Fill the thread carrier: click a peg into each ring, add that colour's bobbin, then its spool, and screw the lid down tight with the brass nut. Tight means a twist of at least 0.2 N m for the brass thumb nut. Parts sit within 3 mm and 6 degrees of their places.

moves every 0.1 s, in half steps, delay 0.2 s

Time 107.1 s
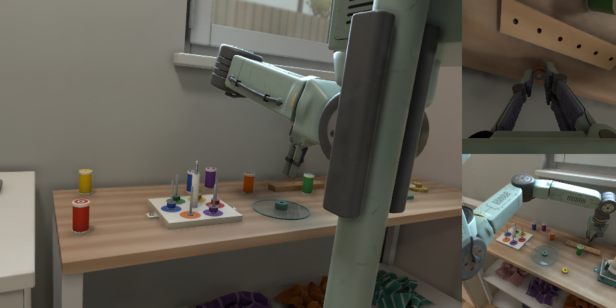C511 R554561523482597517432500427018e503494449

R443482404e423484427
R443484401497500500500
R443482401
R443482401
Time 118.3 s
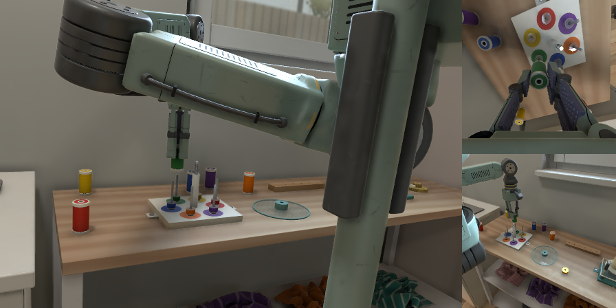C511 R475539448500600500512500401027e462493360

hold
R502508501
R502516501
R502528501
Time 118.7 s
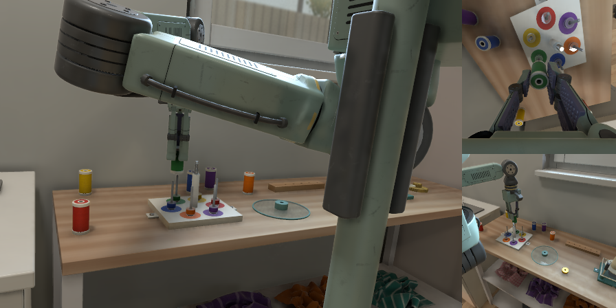C511 R475539448500600500512500401027e462494360

R500536500
R500544500
R500546500
R500540500
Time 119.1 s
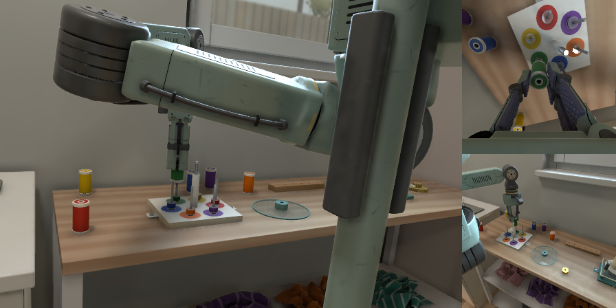C511 R475545448500600500512500401027e462496360

R500526500
R500512500
R500504500
hold
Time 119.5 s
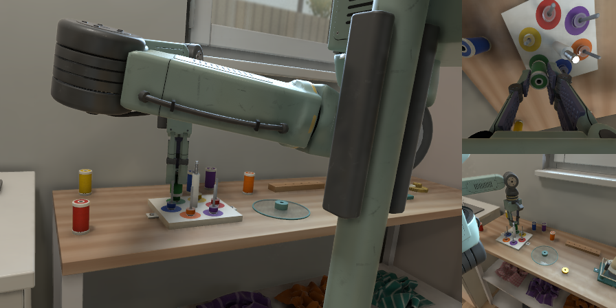C511 R475552448500600500512500401027e461500359

hold
R500502500500500500511
hold
hold
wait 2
